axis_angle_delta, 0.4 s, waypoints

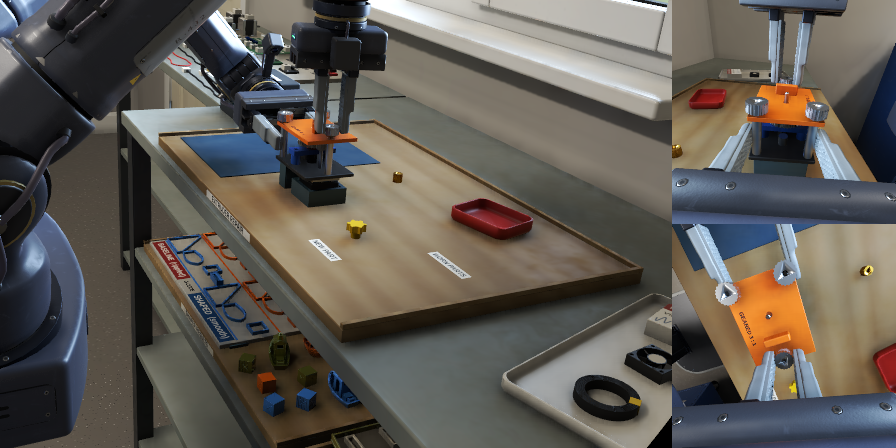R 510 32 127, -1 0 -100, 97 -23 -1, 19. L 510 117 81, 0 -99 -13, -100 0 0, 65. Camera 37 -844 405, 45 80 -39, 88 -46 8

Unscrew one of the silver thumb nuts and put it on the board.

right position: 0.0 0.0 0.2; rotation: 0.00 -0.01 1.00 25.5; gripper: 0.0
left position: 0.0 0.0 -0.2; rotation: 0.86 -0.51 0.05 0.4; gripper: 5.5
